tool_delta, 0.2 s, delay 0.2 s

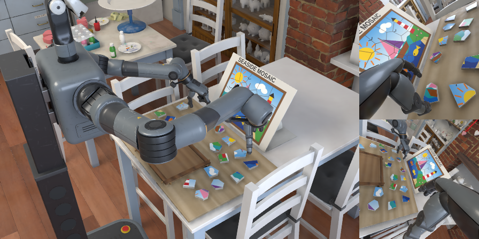R 192 887 1074, 0 100 0, 18 0 98, 96, tips 17 -13 122, 29 106 123, 6 107 125, -18 107 121. L 35 1097 1589, 1 100 0, -97 1 26, 42, tips 17 -6 123, 27 -86 125, 6 -44 75, -13 -40 67. Base. Camera 1903, -3 59 80, 100 6 0

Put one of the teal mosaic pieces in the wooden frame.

R500500500t500500500m500500500r500500500 L501495516501500504499t500499500i500500500m500500500r500500500 B500500500
